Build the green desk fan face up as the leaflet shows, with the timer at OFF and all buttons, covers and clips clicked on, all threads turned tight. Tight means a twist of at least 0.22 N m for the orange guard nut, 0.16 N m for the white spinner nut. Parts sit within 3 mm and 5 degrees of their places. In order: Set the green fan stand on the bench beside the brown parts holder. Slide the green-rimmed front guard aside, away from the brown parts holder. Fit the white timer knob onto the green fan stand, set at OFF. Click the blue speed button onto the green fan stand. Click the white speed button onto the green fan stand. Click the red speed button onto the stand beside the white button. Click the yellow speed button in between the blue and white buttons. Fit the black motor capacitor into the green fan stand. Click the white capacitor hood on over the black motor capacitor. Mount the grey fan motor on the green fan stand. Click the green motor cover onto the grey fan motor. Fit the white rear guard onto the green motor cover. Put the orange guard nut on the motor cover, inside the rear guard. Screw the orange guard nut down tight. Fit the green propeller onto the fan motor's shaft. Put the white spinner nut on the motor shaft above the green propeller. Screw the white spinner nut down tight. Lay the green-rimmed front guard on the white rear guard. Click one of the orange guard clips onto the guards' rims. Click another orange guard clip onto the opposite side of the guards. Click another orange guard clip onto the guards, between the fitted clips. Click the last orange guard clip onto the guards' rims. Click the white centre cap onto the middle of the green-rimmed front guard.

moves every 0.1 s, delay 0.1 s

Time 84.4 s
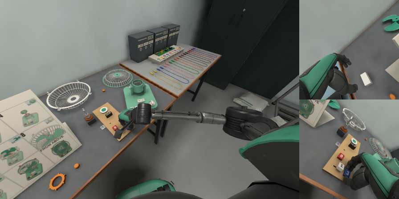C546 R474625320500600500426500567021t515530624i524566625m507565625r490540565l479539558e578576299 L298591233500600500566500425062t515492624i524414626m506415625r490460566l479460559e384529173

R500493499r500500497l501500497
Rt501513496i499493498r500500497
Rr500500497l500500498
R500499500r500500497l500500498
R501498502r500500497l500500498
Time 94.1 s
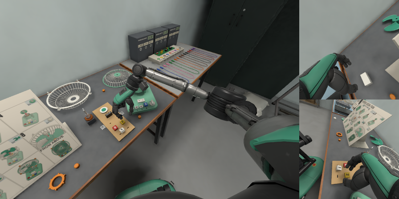C546 R472609326512596475407502464030t515525624i524570626m507570626r490541566l479539559e562565310 L298591233500600500566500425062t515492624i524414626m506415625r490460566l479460559e384529173

R488503486497481498500
R487505485497481497500
R488509486497482498500
R490514487498483498500
R494514492499489499500
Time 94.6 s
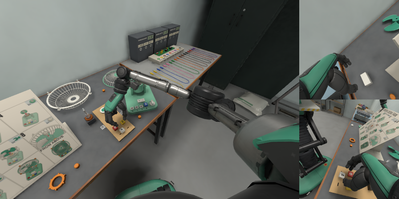C546 R466613318524594476426502433030t515525624i524570626m507570626r490541566l479539559e543565311 L298591233500600500566500425062t515492624i524414626m506415625r490460566l479460559e384529173

R498512497
R500507500
hold
R500500500
hold
hold
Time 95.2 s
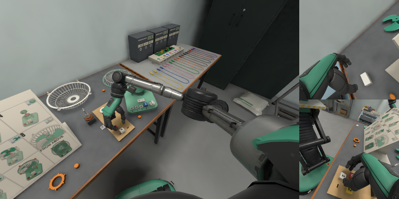C546 R465616318525594477429502430030t515525624i524570626m507570626r490541566l479539559e541566310 L298591233500600500566500425062t515492624i524414626m506415625r490460566l479460559e384529173

hold
R502505501499500498500
R503511502498500496500
R503514500
R503513498
R504513496
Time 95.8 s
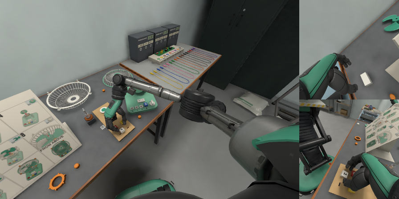C546 R466621318528593475429503430030t515525624i524570626m507570626r490541566l479539559e539567309 L298591233500600500566500425062t515492624i524414626m506415625r490460566l479460559e384529173

R505512496e505502499
R503508498
hold
hold
Rt500502500i500496499m499496499
Rt500505500i500494499m499494499
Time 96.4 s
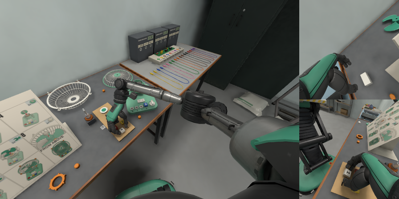C546 R468625317528593475429503430030t515525624i524570626m507570626r490541566l479539559e540568309 L298591233500600500566500425062t515492624i524414626m506415625r490460566l479460559e384530173

Ri500495500m500494500
Rt500504500i500497500
Rt501503499i499499500m500499499
Rt501508498i499497499m500497498r500500498l500500498
Rt501512497i499495499m500495498r500500497
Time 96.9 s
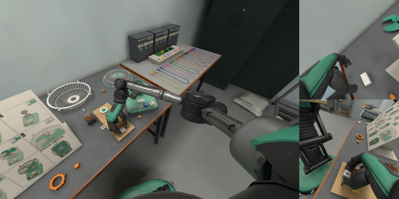C546 R468625317528593475429503430020t515529624i524564625m506564626r490541566l479539559e540568309 L298591233500600500566500425062t515492624i524414626m506415625r490460566l479460559e384529173

Rm500495498l501500497
Ri499494498m499494498r500500497
Rt501511497i499493498m499493498r500500497l501501498
Rl500500498
R500494500r499500497l500500498
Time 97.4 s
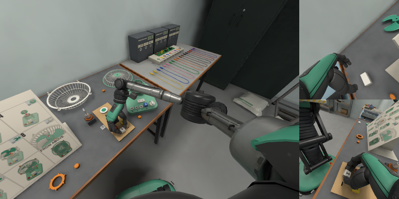C546 R468625317528593475429503430017t515531624i523564625m506563625r491541561l479540555e540568309 L298591233500600500566500425062t515492624i524414626m506415625r490460566l479460559e384529173

R501489500
R501491500r500501497l500501498
hold
hold
R504488509503504502500t500511497r500501499l500501498
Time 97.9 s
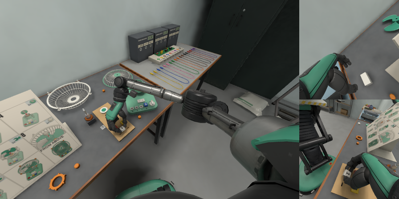C546 R468622317528593475429503430017t515531624i523563625m506563625r490541558l479541553e541568309 L298591233500600500566500425062t515492624i524414626m506415625r490460566l479460559e384530173

R508477519505508504500
R514474529508511506500
R516480533509513506500i500494499r499501499
R518486536510514506500
R517489536510514506500
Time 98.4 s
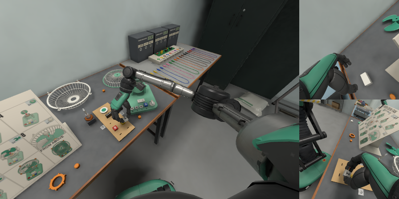C546 R472613327518597482419505442017t515531624i524563625m506563625r490542556l478542551e552565311 L298591233500600500566500425062t515492624i524414626m506415625r490460566l479460559e384530173

R517491536511514505500
R517494536511514504500t500509498i499496499m500495498e525493500
R516503535510513504500t500507498i499497498m500496498
R514512531509510503500t500506499i499498499
R509515519505506501500t500505499m500497499r500500501l500500501
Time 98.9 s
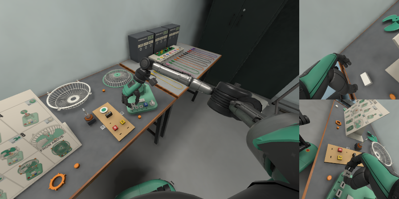C546 R480610347507600497407506464018t514530624i524563625m506563625r490543556l478542551e565562311 L298591233500600500566500425062t515492624i524414626m506415625r490460566l479460559e384529173

R503513507t501509497i499496499m500495498
Rt501512497i499495499m500494498
R499503499501500500500t501512497i500494499r500501499
R500500500m500493498l501500499
hold
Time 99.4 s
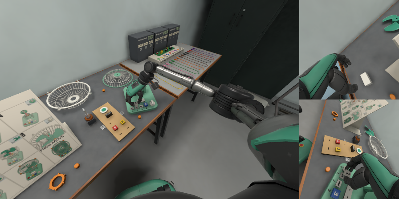C546 R482615352506600502405506470018t514531624i524563625m506563625r490543557l478542552e567563310 L298591233500600500566500425062t515492624i524414626m506415625r490460566l479460559e384529173

Rt501510497i499496498m499494498
Rt500507498i499497499m499496498
R500501500500501501500t500505499i499499499m500497499r500499501l500500501
R501502500500503501500t501506499i500498500r500499502l500499502
R502505499500503501500t501510497i500495499m500494498r500500501l500500501
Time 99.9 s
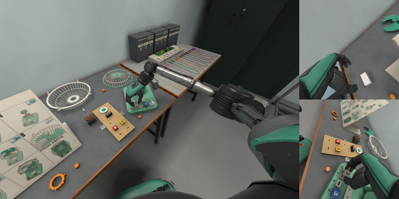C546 R483616352505600502405506471019t514530624i524563625m506563625r490543557l478542551e567564310 L298591233500600500566500425062t515492624i524414626m506415625r490460566l479460559e384529173

R502508500500502501500t501512497r500500499
R501511500t501510498l500501499
R500512500t500508498i499496499m500495498r500500499
R499509499t500506498i499497499
R500504500t500505499m500496499r500500501l501499501
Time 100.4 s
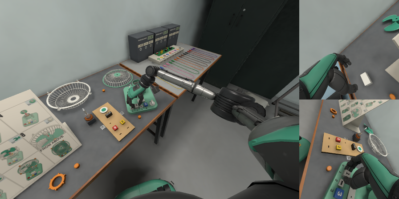C546 R483620352505600502404505473018t514530624i524563625m507563625r490542556l478542551e568566309 L298591233500600500566500425062t515492624i524414626m506415625r490460566l479460559e384529173

Rt500504499i500499500m499497499r500499502l501499502
Rt501510497i500497499m499495498r500499503l501499503
Rt502524492i499490497m499489495
Rt505537483i497482493m499482491l501500500
Rt506542478i496479491m499479489r500501498l500500498
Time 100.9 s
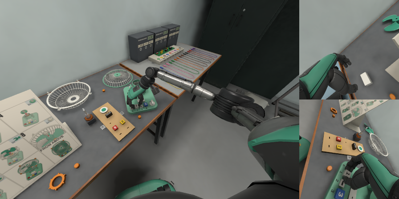C546 R483621352504600502404505473017t515530624i524563625m506563625r490542559l478541554e568566309 L298591233500600500566500425062t515492624i524414626m506415625r490460566l479460559e384529173

R500501500t506541479
R500504500r500501498l500501498
R501508501t505539480i497480492r500501498
R501512501t504536483i498482493m498481491
R502515501t504533485i498483494m498483492
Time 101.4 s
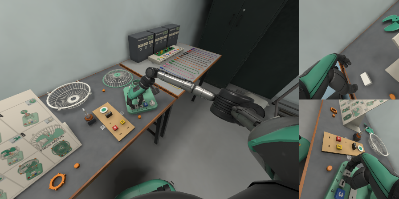C546 R483621352504600502404504473015t515532624i523562625m507562625r490543557l478541551e567566309 L298591233500600500566500425062t515492624i524414626m506415625r490460566l479460559e384529173

R502518502t504531486i498485494m499485493
R503521502t504530487i498486495m500486494
R503521502t504531487i498486495m499486494
R503519502t505539482i497482494m498483493
R502511501t505541479i497481492m498481491
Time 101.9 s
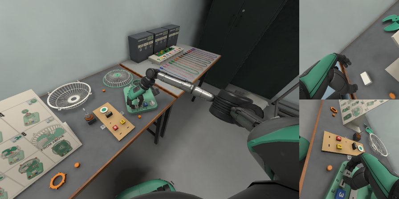C546 R483622353503600503404504473016t515530624i524561624m506561624r490543556l478542551e567567310 L298591233500600501566500425062t515492624i524414626m506415625r490460566l479460559e384530174

R501503500t506542478
R500502501
R500502501
Rt506541479i496482493m504482492
Rt505540481m504483492
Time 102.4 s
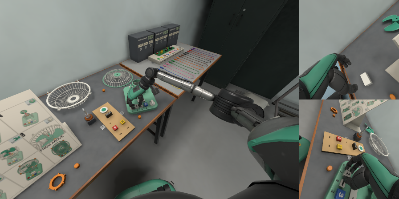C546 R483621352504600502404505473015t515530624i525561624m501561624r490543556l478542551e567567309 L298591233500600500566500425062t515492624i524414626m506415625r490460566l479460559e384529173

Rt503530488i497487495m501487494
R501502499t500510497i500495498m497494497
R501501499t499499500i501500500m497500500
R500500500
R501498500
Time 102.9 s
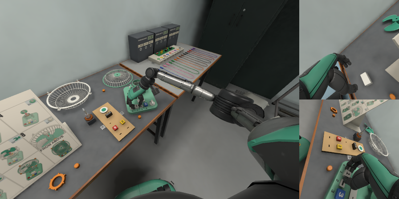C546 R483621352504600502404505473019t515528624i525562625m503562624r490543556l478542551e568567309 L298591233500600500566500425062t515492624i524414626m506415625r490460566l479460559e384529173

R501497500t500503500i499501500m502500500r500497510l501497508
R501496500t500505499i499500500m504501500r500497508l501498507
R500496500t500504500i499499500r500499505
Rl500501500
Rt501503500r500500499l500500499
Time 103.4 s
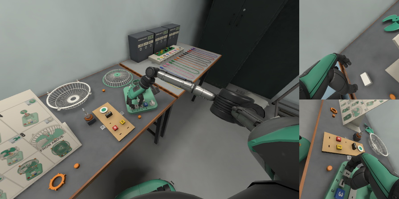C546 R483620352505600502404505473020t515529624i524564625m506564625r490540564l479539558e568566308 L298591233500600500566500425062t515492624i524414626m506415625r490460566l479460559e384529173

Rm500498499
Ri500498500m500498500l500500499
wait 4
Rt500502500i500499500m500499500
Rt500501500i500501500m500501500
Rt500499500
Rt500498500i500502500m500502500
Rt500497500i500503500m500503500
Rt500497500i500503500m500503500
Rt500496500i500504500m500504500r500500501l500500501
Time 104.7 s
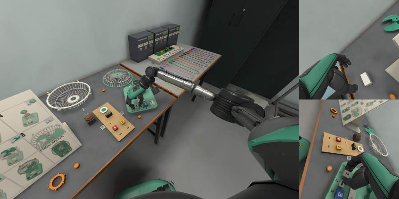C546 R483620352505600502404505473026t515526625i524567626m506567625r490540563l479540557e568566309 L298591233500600500566500425062t515492624i524414626m506415625r490460566l479460559e384529173

Rt500498499r500500502l500500502
hold
Rr500500502
Rl500500501
hold
R500496500500500501500
R501490500499500504500l501499501
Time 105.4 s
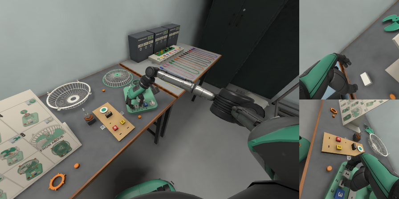C546 R483620352504600502404504473031t515524624i524570626m506570625r490540566l478540559e568566309 L298591233500600500566500425062t515492624i524414626m506415625r490460566l479460559e384529173

R498483496498504504500e509495500
R493479489499510502500
R488481483500515500500
R485486480500517500500
R484492479500517500500
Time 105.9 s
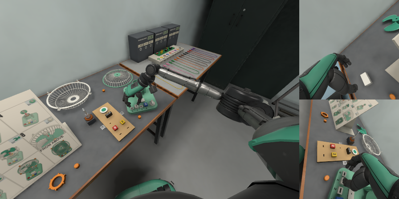C546 R479612347501600500401501488031t515524624i524570626m506570625r490540566l479539560e572564308 L298591233500600500566500425062t515492624i524414626m506415625r490460566l479460559e384529173

R484495479500518500500
R486497480500518500500
R486497480500518501500
R486498480500518501500
R486498480500518500500
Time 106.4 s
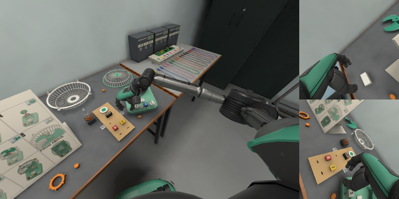C546 R471609336500600501402500520031t515524624i524570626m506570625r490540566l479539560e575565307 L298591233500600500566500425062t515492624i524414626m506415625r490460566l479460559e384529173

R486499481500517500500
R485500481500517500500
R484501479499518500500
R484502478500518500500e482509500
R484507479500518500500
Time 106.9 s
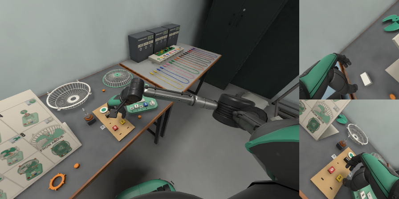C546 R464609326500600500413500550031t515524624i524570626m506570625r490540566l479539560e570570306 L298591233500600500566500425062t515492624i524414626m506415625r490460566l479460559e384529173

R485513480500517500500
R489517484500513500500
R495516492
R499513498500502500500
hold
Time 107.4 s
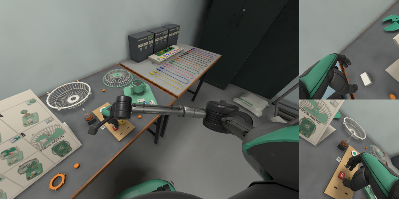C546 R458617318501600500426500567031t515524624i524570626m506570625r490540566l479539560e562576304 L298591233500600500566500425062t515492624i524414626m506415625r490460566l479460559e384529173

hold
hold
R500504500500502500500
R500509500500504501500
R500513500
R500514500500501500500
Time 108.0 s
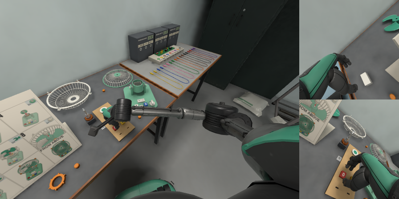C546 R458620318500600500428500570031t515524624i524570626m506570625r490540566l479539560e562578302 L298591233500600500566500425062t515492624i524414626m506415625r490460566l479460559e384529173

R501514500
R500514500t500502500i499495499m500497500
R500509500t500504500i499493499m500495500
R500504500t500504500m500495500
Rt500504500i500501500m500499500
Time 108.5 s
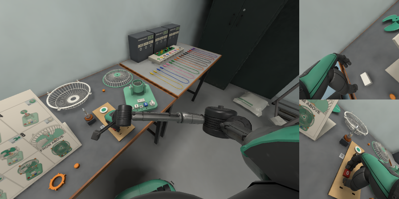C546 R458626319500600500429500570026t515526624i524566625m506567626r490540566l479539560e562580301 L298591233500600500566500425062t515492624i524414626m506415625r490460566l479460559e384529173

Rt500501500i500499500m500499499
Rt500505498i500497499m500496498r500500499l500500499
Rt501510497i499493498m500493497r500500497l500500497
R501495499t501513496i499492498m500492497
R501491499r500500497l501500497
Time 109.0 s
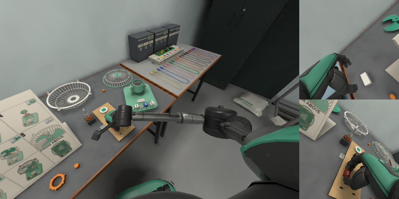C546 R458626319500600500429500570020t515530623i524565625m506566625r490540565l479539559e562580301 L298591233500600500566500425062t515492624i524414626m506415625r490460566l479460559e384529173

R500492499m499492498r500500497l501501497
R500496500
Rr500500497l500500498
Rl500500498
R501498501500501500500r499500497l500500498
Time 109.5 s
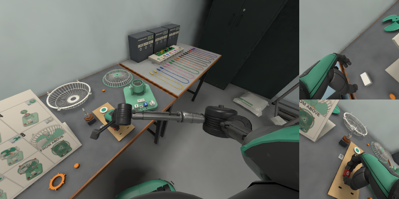C546 R458623319500600500429500570019t515530624i524564625m506564625r491540560l479539554e562579302 L298591233500600500566500425062t515492624i524414626m506415625r490460566l479460559e384529173

R504488507500504500500
R509478515500508500500r500501498l500501499e503490507
R515476525500512500500
R519479532500515500500
R521483534500517500500r499501499l500501499
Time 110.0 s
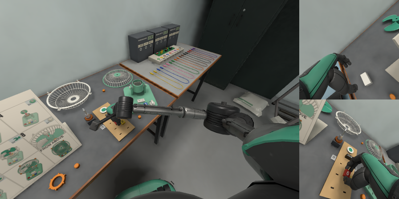C546 R462617324500600500436500577019t515530624i524564625m506564625r490541557l479540552e563576304 L298591233500600500566500425062t515492624i524414626m506415625r490460566l479460559e384529173

R521486535500517500500
R522489536500517500500
R522492537500517500500r500502499
R520501534500515499500
R517510528500512499500
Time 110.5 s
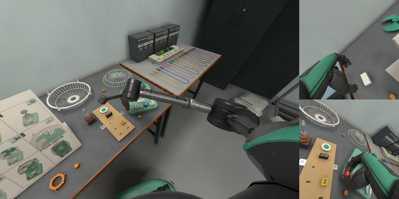C546 R474610345500600500465500594019t515530624i524564625m506564625r490542556l478541551e566573305 L298591233500600500566500425062t515492624i524414626m506415625r490460566l479460559e384529173

R510514517501507500500
R504512506e502500499
R501507500
hold
hold
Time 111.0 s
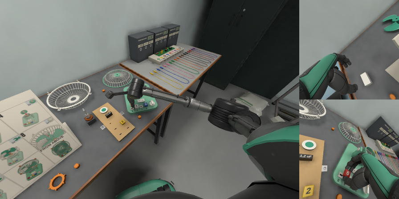C546 R477615351500600501473499596019t515530624i524564625m506564625r490543556l478541551e567573305 L298591233500600500566500425062t515492624i524414626m506415625r490460566l479460559e384529173

hold
R497502498499500500500t501517495i499491497m500491496
R495505497t503530488i498485495m500485493r500500501l500500501
R496508497499500500500t505538481i497480492m499480490
R499510499t505538481
R500511500i497479492m499480490r500500499l500500499
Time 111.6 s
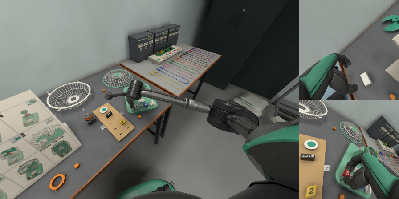C546 R476618350500600499473501596018t515531623i523564625m506564625r490543557l478542552e566575304 L298591233500600500566500425062t515492624i524414626m506415625r490460566l479460559e384529173

R500510500t504535484i498480493m500481491
R500506500t503531486i498482494m499483492
Rt502526490i497486495m498486494
Rt502519494i497491497m498489496
Rt503521493i498490497
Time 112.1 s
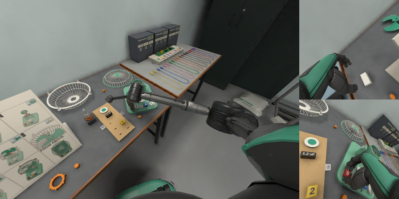C546 R476621350500600500473500596018t515530624i524563625m507564625r490543556l478542551e565575304 L298591233500600500566500425062t515492624i524414626m506415625r490460566l479460559e384530173

Rt505534485i497483494m498483492r500500501l501500501
R501503500t506540480i497480492m499480490
R501506500t506541479i497478491m499478489l501500500
R501508500r500500499
R501511500
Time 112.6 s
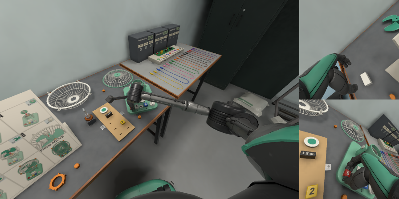C546 R476621350500600500473500596017t515531624i524563625m507563625r490543557l478541551e566576303 L298591233500600500566500425062t515492624i524414626m506415625r490460566l479460559e384529173

R502515501
R502518501
R503520501t506540480i496479492m499480491
R503520501
R502518500
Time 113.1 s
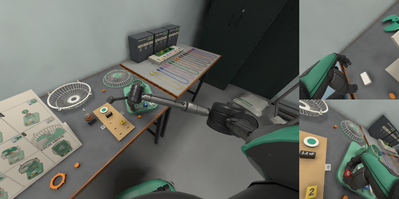C546 R476622352499600501473499596017t514529624i524561625m507562624r490543556l478541551e565576304 L298591233500600501566500425062t515492624i524414626m506415625r490460566l479460559e384530174

R501511499t506542479
R500503498
R500502498
R500502498499500500500t506540480i497481492
Rt505538482i497482493m498482492
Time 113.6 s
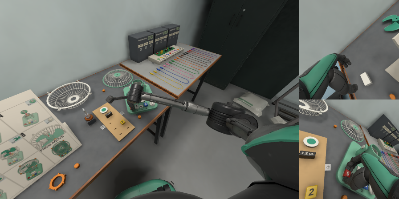C546 R476622350500600500473500596017t514529624i524561625m507562624r490543556l478541551e566576303 L298591233500600500566500425062t515492624i524414626m506415625r490460566l479460559e384529173

Rt505536484i497483494m498483493
Rt503527490i497488496m498487495
R499502498t501510498i499496499m499495499
R500501498t500499500i501500500m501500500
R500500498i501500500
R500499498
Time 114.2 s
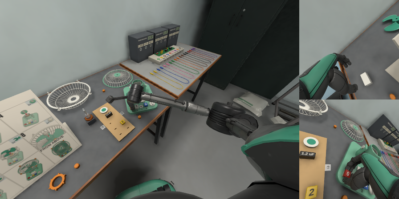C546 R476622350499600500473500596020t514528624i524563625m507563625r490543556l478541551e566576303 L298591233500600500566500425062t515492624i524414626m506415625r490460566l479460559e384529173

R499497498
R500496498t501504500i499498500m498498500r500498510l500498508
Rr500498508l501498507
R500497499i499497499m499497499l500499504
hold
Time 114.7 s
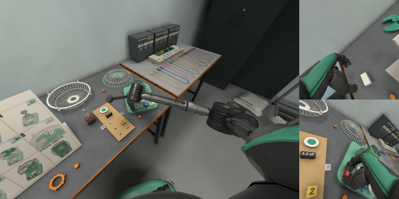C546 R476621350500600499473501596021t515529624i524565626m506566626r490540563l479539557e566576303 L298591233500600500566500425062t515492624i524414626m506415625r490460566l479460559e384529173

Rt500502499r500500499l500500499
Ri499497499m500498499
Rt500501500i500499500m500499500
Rt500499500i500501500m500501500r500500501l500500501
Rt500499500i500502500m500502500
Rt500498500i500502500m500502500
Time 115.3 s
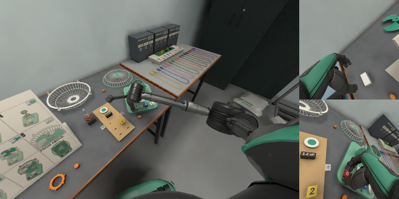C546 R476620350500600499473501596023t514528624i524566626m507567626r490540563l478539557e566576303 L298591233500600500566500425062t515492624i524414626m506415625r490460566l479460559e384529173

Rt500497500i500502500m500503500
Rt500496500i500504500m500503500
R500500500m500502499r500500501l500500501
Rt501499500i500502499r500500502
Rm500500499l501500501
Ri500499500m500499500l501500501
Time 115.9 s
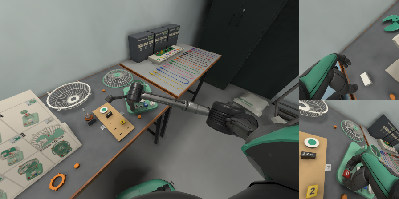C546 R476620350500600499473501596031t515524624i524570625m507570625r490540565l478539559e566576303 L298591233500600500566500425062t515492624i524414626m506415625r490460566l479460559e384529173

hold
R500499500
R500493500
R500486499501499499500
R497480493501494499500e503491506
R495477487501489500500
R492481481500485500500
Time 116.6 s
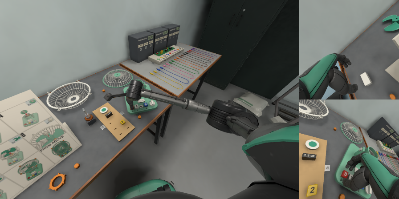C546 R475614348500600500468500595030t515524624i524569626m507569625r490541566l479539559e567573305 L298591233500600500566500425062t515492624i524414626m506415625r490460566l479460559e384529173

R491488478500484500500
R490494476499484500500
R490497476499484500500
R489499476500483500500
R489502476500483500500
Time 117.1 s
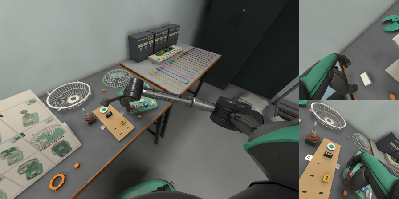C546 R470609336500600500443500582030t515524624i524569626m507569625r490541566l479539559e569572305 L298591233500600500566500425062t515492624i524414626m506415625r490460566l479460559e384529173

R491510478500485500500
R493518482499487500500
R496519489499491500500
R498515496
R500509500
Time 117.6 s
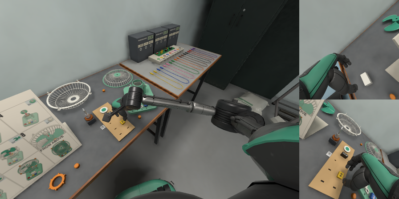C546 R466616328501600500426500567030t515524624i524569626m507569625r490541566l479539559e569574303 L298591233500600500566500425062t515492624i524414626m506415625r490460566l479460559e384529173

hold
hold
hold
R500503499
R499508499501500501500
R499512499e501502499
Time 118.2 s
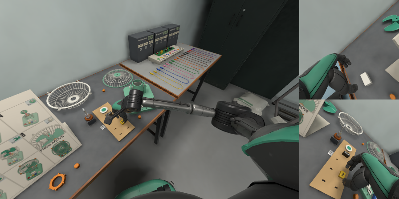C546 R466618327500600500426500567030t515524624i524569626m507569625r490541566l479539559e569575302 L298591233500600500566500425062t515492624i524414626m506415625r490460566l479460559e384529173

R500513500e500501499
R500514501
R500514500t500503500i500496500m500497500
R500510500t500505500i500494500m500495500
R500504500m500495500
